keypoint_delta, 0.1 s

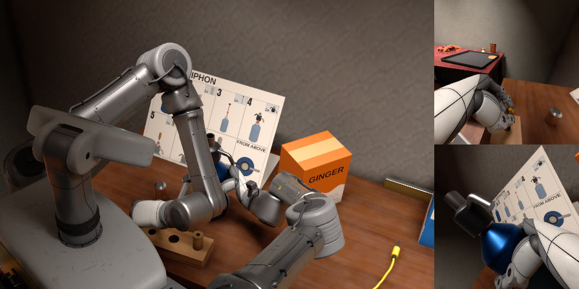R -8 1086 1150, -96 21 16, 16 0 99, 72, tips 11 4 133, 25 95 135, 8 89 137, -10 96 132. L -142 1097 1028, 0 79 61, 100 0 -1, 11, tips 16 -33 134, 26 -61 135, 6 -60 135, -11 -47 60. Base. Camera 1212, 2 64 77, 100 -3 0

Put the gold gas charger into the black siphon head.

R501499499500496517497496487t490527498i499479501m499479494r500494500 L503449503494500501516500502t500490498i498506498m500505498r500500500 B500500500
